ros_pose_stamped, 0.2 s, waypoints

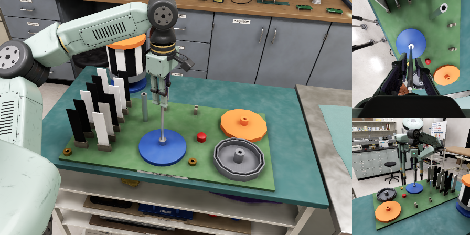R 647 -170 223, 0 0 -100, 98 -21 0, 20. Base. Camera 43 -368 693, 73 19 -65, 27 -96 3
pose: {position: {x: 0.6471, y: -0.1703, z: 0.2230}, orientation: {x: -0.777, y: -0.630, z: 0.002, w: 0.001}}
gripper: {position: 0.0203}
base: {forward: 0.0000, left: 0.0000, turn_left: 0.000}

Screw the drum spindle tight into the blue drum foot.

pose: {position: {x: 0.6472, y: -0.1705, z: 0.2233}, orientation: {x: -0.707, y: -0.708, z: 0.002, w: 0.000}}
gripper: {position: 0.0003}
